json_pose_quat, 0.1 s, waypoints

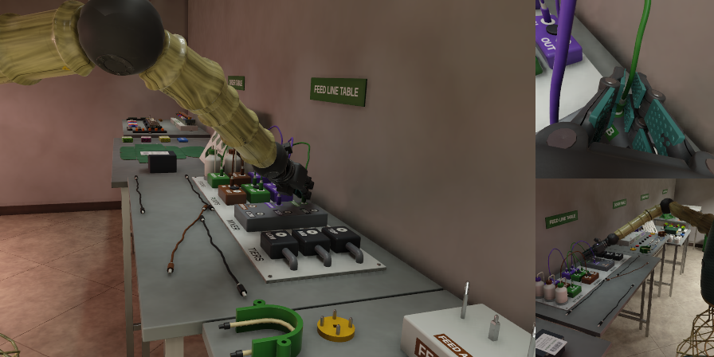R 948 -347 88, 78 40 -48, 45 -89 1, 11. Camera 214 -1279 378, 54 82 -22, 84 -54 4
{"arm": {"position": [0.948, -0.347, 0.088], "rotation": [0.117, -0.835, -0.202, -0.498], "gripper": 0.011}}

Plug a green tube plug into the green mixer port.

{"arm": {"position": [0.946, -0.346, 0.062], "rotation": [0.120, -0.844, -0.205, -0.481], "gripper": 0.006}}
